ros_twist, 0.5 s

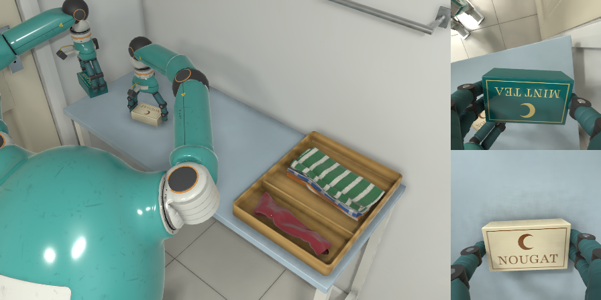R 613 69 27, -1 0 -100, 21 98 0, 101, tips 0 -58 149, 12 60 149, -12 60 149. L 589 239 142, 0 -1 -100, 68 73 0, 93, tips 0 57 146, 12 -54 147, -12 -54 147. Base. Camera -498 -440 966, 72 16 -68, 23 -97 1

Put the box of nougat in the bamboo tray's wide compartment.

right_twist: {linear: {x: 0.000, y: 0.001, z: -0.003}, angular: {x: 0.00, y: 0.00, z: 0.00}}
right_gripper: {position: 0.105}
right_thumb: {thumb_x: 0.000, thumb_y: 0.002, thumb_z: -0.005}
right_index: {index_x: 0.000, index_y: 0.003, index_z: -0.004}
right_middle: {middle_x: 0.000, middle_y: 0.004, middle_z: -0.004}
left_twist: {linear: {x: 0.000, y: 0.000, z: 0.000}, angular: {x: 0.00, y: 0.00, z: 0.00}}
left_gripper: {position: 0.078}
left_thumb: {thumb_x: 0.000, thumb_y: 0.000, thumb_z: 0.000}
left_index: {index_x: 0.000, index_y: 0.000, index_z: 0.000}
left_middle: {middle_x: 0.000, middle_y: 0.000, middle_z: 0.000}
cmd_vel: {linear: {x: 0.000, y: 0.000}, angular: {z: 0.000}}
